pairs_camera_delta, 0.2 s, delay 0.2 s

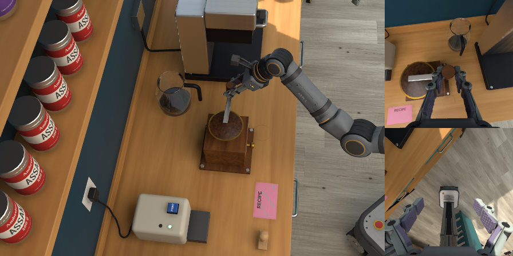R 561 -426 1502, 9 49 87, 80 -56 23, 106. L 125 -128 1538, -55 27 79, 25 -85 46, 25. Camera 2433, -9 -49 -87

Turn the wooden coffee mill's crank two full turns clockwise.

R: position x=+0 y=-1 z=+0 | L: position x=+0 y=-1 z=+0 rotation rx=+0.0 ry=+0.0 rz=-0.1 grip=+30
